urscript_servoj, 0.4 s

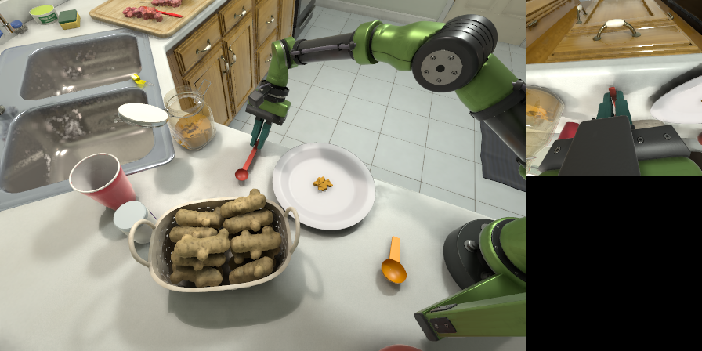R joints -28 61 -4 58 11 82 28, 456 338 29, -25 40 -88, -66 -74 -14, 10. Camera 46 476 533, 51 -19 -84, -35 -94 0
servoj([-0.4940, 1.0588, -0.0769, 1.0070, 0.1876, 1.4295, 0.4884])
rq_move(229)

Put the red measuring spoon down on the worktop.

servoj([-0.4974, 1.2674, -0.1037, 0.6404, 0.0249, 1.7825, 0.4933])
rq_move(255)
